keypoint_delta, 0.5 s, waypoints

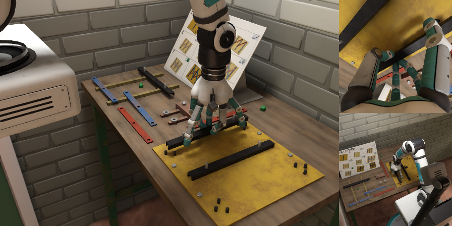R 106 467 701, 0 100 0, -50 0 87, 16, tips 0 -18 146, 90 -29 145, 9 12 145, -7 12 146, -89 -29 145. Base. Camera 512, 0 52 86, 100 0 0

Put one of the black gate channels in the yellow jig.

R498516506494499507509500482t501522486i501500500m498486493r503482490l500500500
